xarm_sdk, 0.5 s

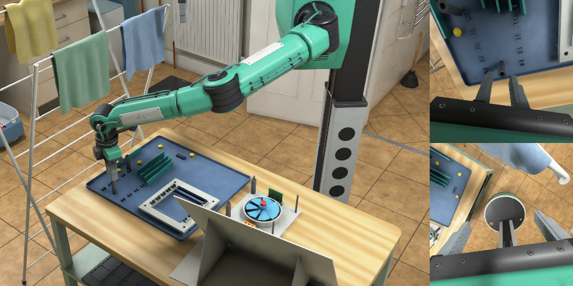R 499 -39 1297, 0 0 -100, 0 -100 0, 110. L 740 419 946, 0 0 -100, -44 90 1, 28. Base. Camera 503 1781 2018, -5 -82 -58, -100 6 1
right.set_servo_cartesian([499.4, -38.7, 1297.2, 179.9, 0.1, 0.0])
right.set_gripper_position(850)
left.set_servo_cartesian([740.0, 418.5, 945.7, 179.7, -0.1, -153.8])
left.set_gripper_position(214)
base.move(0.0, 0.0, 0.0)

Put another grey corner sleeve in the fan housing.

right.set_servo_cartesian([499.6, -39.0, 1296.9, 179.9, 0.1, 0.0])
left.set_servo_cartesian([738.7, 419.0, 915.4, 179.7, 0.0, -153.8])
base.move(0.1, 0.0, 0.0)
